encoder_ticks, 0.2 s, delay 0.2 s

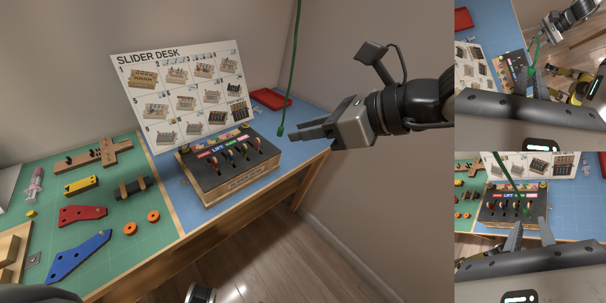R joints 131 53 -124 127 -83 27 12, 426 -67 177, 41 65 -64, 87 -50 5, 30. L joints 135 32 -85 76 -46 95 -16, 407 82 432, 14 -49 -86, -96 -27 -1, 12. Torso joints 301. Base. Head 13 43. Camera 121 18 379, 71 16 -68, 22 -98 0
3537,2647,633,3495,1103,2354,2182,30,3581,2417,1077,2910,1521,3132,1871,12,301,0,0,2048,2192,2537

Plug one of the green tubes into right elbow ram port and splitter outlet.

3509,2582,640,3461,1082,2331,2233,30,3581,2418,1077,2910,1522,3132,1871,0,301,0,0,2048,2192,2537
